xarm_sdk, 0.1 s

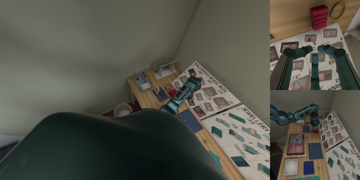R 597 -186 919, 57 -8 -82, 81 24 53, 16, tips 0 -16 152, 14 8 152, -14 8 152. Base. Camera 88 29 1607, 43 22 -88, 45 -89 0
arm.set_servo_cartesian([596.6, -186.3, 919.2, 147.0, 11.6, 99.1])
arm.set_gripper_position(90)
arm.move_thumb(0.0, -16.1, 152.3)
arm.move_index(14.0, 8.1, 152.2)
arm.move_middle(-13.9, 8.0, 152.4)
base.move(0.0, 0.0, 0.0)

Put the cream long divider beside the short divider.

arm.set_servo_cartesian([608.6, -151.4, 922.3, 154.5, 12.7, 117.7])
arm.set_gripper_position(89)
arm.move_thumb(0.0, -16.3, 152.0)
arm.move_index(13.5, 7.7, 152.5)
arm.move_middle(-13.8, 8.0, 152.4)
base.move(0.0, -0.1, 0.0)
